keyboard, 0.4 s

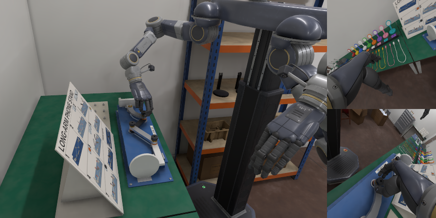R -55 516 939, 0 100 0, 57 0 -82, 33, tips 16 23 125, 24 70 125, 6 70 125, -10 42 58, -22 41 53. L 270 333 422, 0 100 0, 87 0 50, 96, tips 15 12 123, 21 -106 124, 4 -106 125, -13 -107 122, -28 -104 102. Base. Camera 613, 3 47 88, 100 -6 0

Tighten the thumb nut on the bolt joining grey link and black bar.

R> w1 q47 z2 ring 0 0 5 little 0 0 4
